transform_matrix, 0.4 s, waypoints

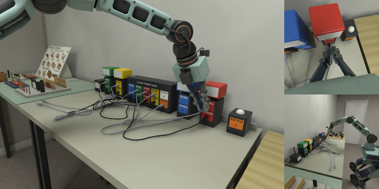R 731 -300 96, 45 -15 -88, 1 -98 18, 11. Base. Camera 115 -565 312, 71 65 -27, 68 -74 2
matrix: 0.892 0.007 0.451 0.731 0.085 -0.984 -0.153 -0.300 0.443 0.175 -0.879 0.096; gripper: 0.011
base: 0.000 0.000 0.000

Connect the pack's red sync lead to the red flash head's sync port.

matrix: 0.892 0.005 0.452 0.746 0.084 -0.984 -0.155 -0.300 0.444 0.176 -0.879 0.096; gripper: 0.000
base: 0.001 0.001 0.000
